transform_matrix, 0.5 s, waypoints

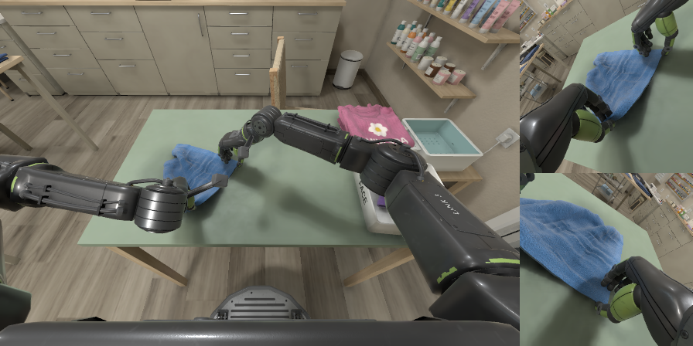R 542 92 16, 2 4 -100, 39 92 5, 28, tips 15 25 125, 21 68 125, 4 68 125, -12 69 122, -28 71 110. L 355 183 53, 5 -4 -100, -87 -48 -3, 1, tips 17 -42 123, 20 -58 125, 4 -57 125, -12 -53 122, -27 -55 109. Base. Head 0 52. Camera 98 1 522, 62 0 -79, 0 -100 0
right matrix: -0.920 0.392 0.019 0.542 0.393 0.919 0.043 0.092 -0.001 0.047 -0.999 0.016; gripper: 0.028; thumb: 0.015 0.025 0.125; index: 0.021 0.068 0.125; middle: 0.004 0.068 0.125; ring: -0.012 0.069 0.122; little: -0.028 0.071 0.110
left matrix: 0.482 -0.875 0.055 0.355 -0.874 -0.484 -0.043 0.183 0.064 -0.027 -0.998 0.053; gripper: 0.001; thumb: 0.017 -0.042 0.123; index: 0.020 -0.058 0.125; middle: 0.004 -0.057 0.125; ring: -0.012 -0.053 0.122; little: -0.027 -0.055 0.109
base: 0.000 0.000 0.000
head: -0.001 0.906

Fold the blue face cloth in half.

right matrix: -0.920 0.393 0.017 0.542 0.393 0.919 0.041 0.093 0.000 0.045 -0.999 0.014; gripper: 0.004; thumb: 0.017 0.045 0.119; index: 0.021 0.060 0.123; middle: 0.004 0.064 0.124; ring: -0.012 0.063 0.122; little: -0.027 0.065 0.110
left matrix: 0.481 -0.875 0.054 0.355 -0.874 -0.484 -0.043 0.183 0.064 -0.027 -0.998 0.053; gripper: 0.000; thumb: 0.018 -0.062 0.114; index: 0.020 -0.045 0.120; middle: 0.005 -0.052 0.123
